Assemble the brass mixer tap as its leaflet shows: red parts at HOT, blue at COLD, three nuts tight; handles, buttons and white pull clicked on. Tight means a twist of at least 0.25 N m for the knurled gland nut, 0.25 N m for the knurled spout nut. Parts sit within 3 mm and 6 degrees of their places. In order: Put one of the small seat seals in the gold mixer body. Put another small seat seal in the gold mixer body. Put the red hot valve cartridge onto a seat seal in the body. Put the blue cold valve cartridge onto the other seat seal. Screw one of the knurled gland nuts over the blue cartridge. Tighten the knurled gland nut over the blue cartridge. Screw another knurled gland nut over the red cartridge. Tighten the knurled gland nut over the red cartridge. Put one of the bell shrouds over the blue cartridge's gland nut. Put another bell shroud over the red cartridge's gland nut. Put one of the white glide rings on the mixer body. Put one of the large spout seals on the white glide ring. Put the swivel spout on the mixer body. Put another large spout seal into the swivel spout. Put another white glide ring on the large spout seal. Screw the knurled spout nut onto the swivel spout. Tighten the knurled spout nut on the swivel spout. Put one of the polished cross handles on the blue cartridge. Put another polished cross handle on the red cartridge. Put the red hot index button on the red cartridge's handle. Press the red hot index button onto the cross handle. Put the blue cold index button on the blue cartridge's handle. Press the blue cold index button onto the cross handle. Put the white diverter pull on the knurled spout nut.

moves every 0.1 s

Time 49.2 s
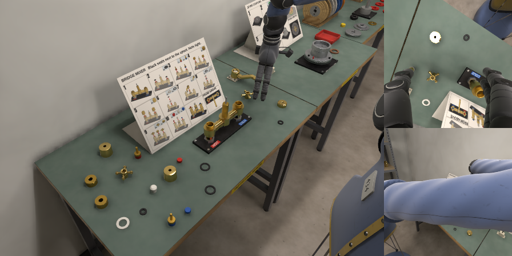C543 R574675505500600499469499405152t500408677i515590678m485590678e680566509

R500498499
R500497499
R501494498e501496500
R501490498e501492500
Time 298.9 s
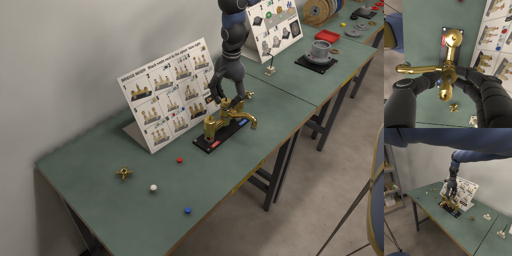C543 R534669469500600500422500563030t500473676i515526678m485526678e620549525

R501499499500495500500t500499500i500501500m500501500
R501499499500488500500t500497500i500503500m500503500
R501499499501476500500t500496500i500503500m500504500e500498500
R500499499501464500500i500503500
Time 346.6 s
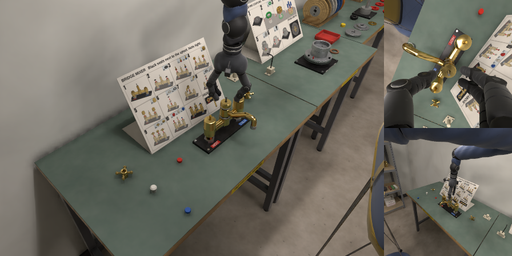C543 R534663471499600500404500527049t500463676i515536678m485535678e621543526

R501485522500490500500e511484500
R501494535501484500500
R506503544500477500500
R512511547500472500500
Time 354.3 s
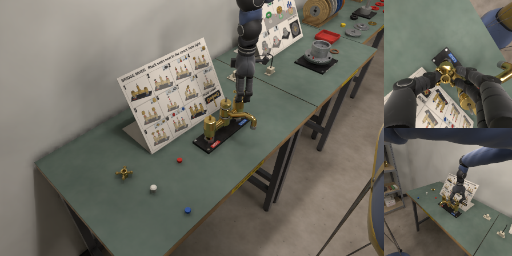C543 R549673484500600500506500400027t500475676i515525678m485525678e637543527

R500497498
R500496498
R500495498t500510497
Ri500490497m500491497
Ri500491497
Rt500510497
Rt500509497m500492497
Rt500507498i500493498m500494498
Rt500502499i500498499m500498499
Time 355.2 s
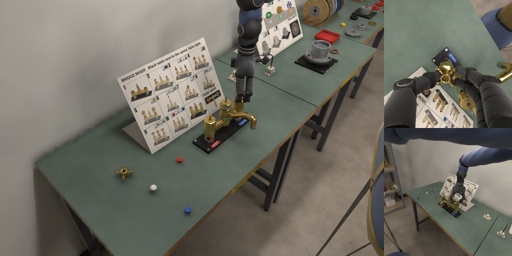C543 R549672484500600500507500400028t500474676i515526678m485525678e637543527

Rt500499500i500501500m500501500
Rt500498500i500502500m500502500
Rt500497500i500503500m500503500
R501499498t500496500i500504500m500504500
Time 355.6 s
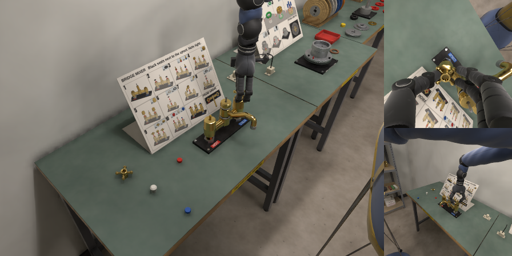C543 R548672484500600500507500400033t500472676i515528678m485528678e638542527

Rt500491500i500508500m500508500
Rt500493500
hold
hold
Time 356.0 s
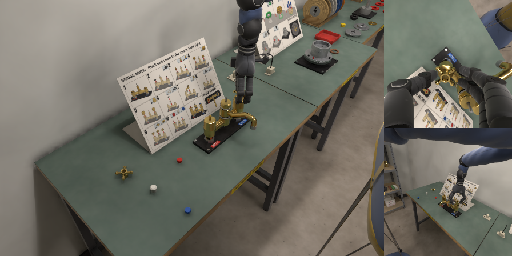C543 R549672484500600500506500400049t500464676i515535678m485535678e638542527

R501496499
R501487499
R500476497e506490500
R496469492e501486500
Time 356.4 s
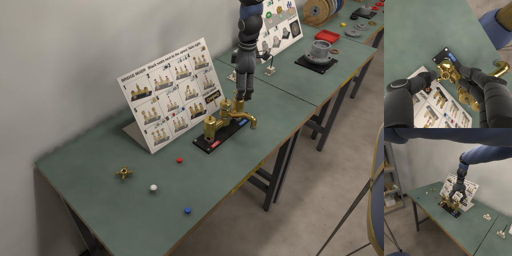C543 R549667483500600500507500400049t500464676i515536678m485535678e639540527

R491468486500502500500e493488499
R481473476500504499500e475489498
R472480466500505499500e459491496
R465487460500507499500e450493494
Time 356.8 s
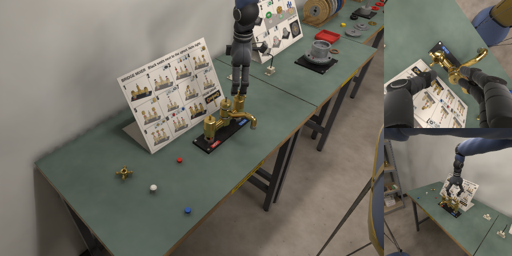C543 R541656474500600500501500400049t500464676i515536678m485535678e628535526

R462493459500509500500e446496491
R461497460500509500500e446499489
R461501462499509500500e448503487
R460504463499510500500e449505485
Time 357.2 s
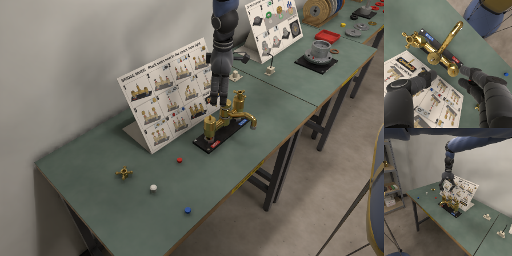C543 R524655457500600500488500401049t500464676i515536678m485535678e603533521

R458504464500511501500e447505481
R457506466500511501500e450507480
R457507467500511500500
R457509468500511500500
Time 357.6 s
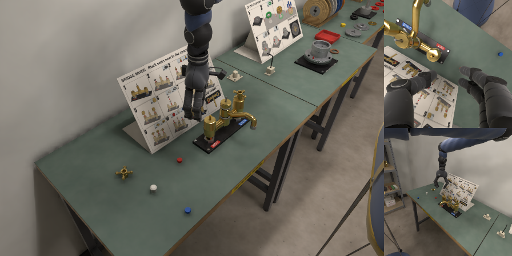C543 R505658442501600500471501404049t500464676i515536678m485535678e579535511

R456510469500512501500
R456511471500512501500e460513476
R455512472500511501500e460513473
R455513473500510501500
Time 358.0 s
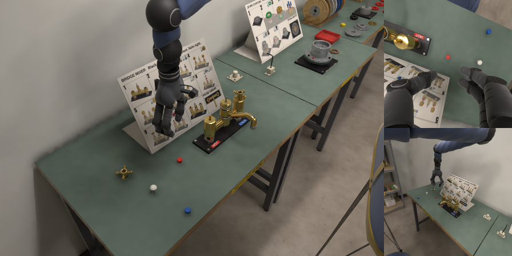C543 R485663429501600500454501411049t500464676i515536678m485535678e559541498

R454514474500510501500
R454516476500510501500e464515468
R455519477500509501500
R455520479501508502500
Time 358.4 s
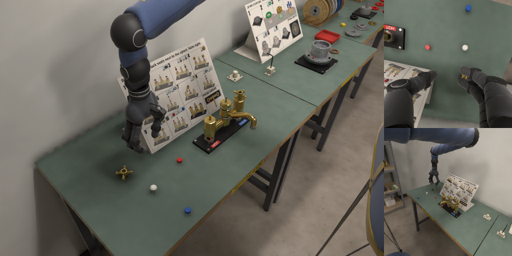C543 R467670420502600500443501418049t500464676i515536678m485535678e542547484

R457525481501507502500
R459528484500506502500
R465532487500504501500
R477530493
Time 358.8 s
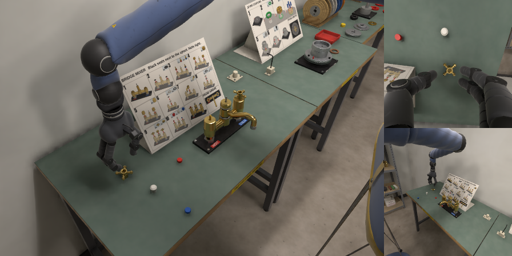C543 R448682412501600499435500424049t500464676i515536678m485535678e530558468

R489524497e492515486
R497513499501500502500
hold
hold
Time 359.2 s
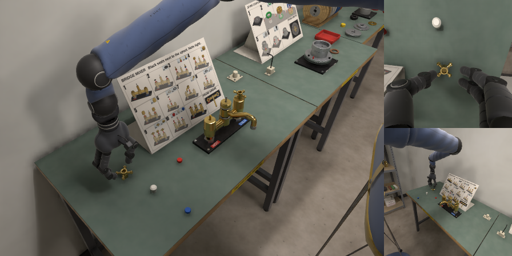C543 R444691410500600500434500425049t500464676i515536678m485536678e528561464

hold
hold
hold
R501499500
hold
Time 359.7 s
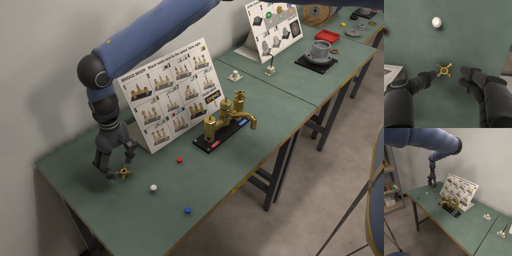C543 R444691410500600500434500425049t500464676i515536678m485536678e528561465

hold
hold
R502510500500499500500
R502521500500498500500
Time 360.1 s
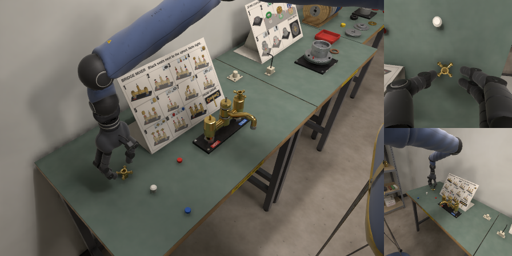C543 R444692411500600500435500424049t500464676i515536678m485536678e528563465

R502524500
R501519499
R501511499
hold
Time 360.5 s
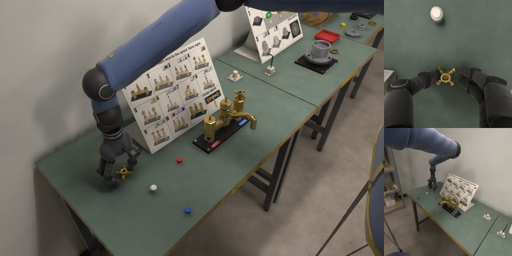C543 R444701411500600500436500424049t500464676i515536678m485536678e528568463

hold
hold
hold
hold
Rt500508501i500491500m500491500
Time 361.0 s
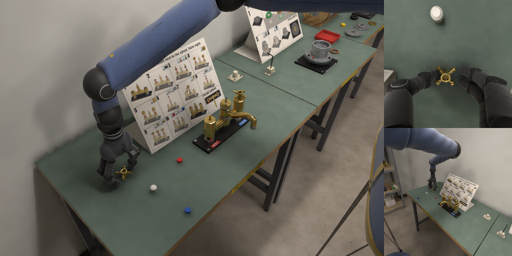C543 R444701411500600500436500424049t500464676i515536678m485535678e528568463

Rt500502500i500498500m500498500
Rt500511498i500491498m500491498
Rt500505500i500494500m500494500
Ri500495500m500495500
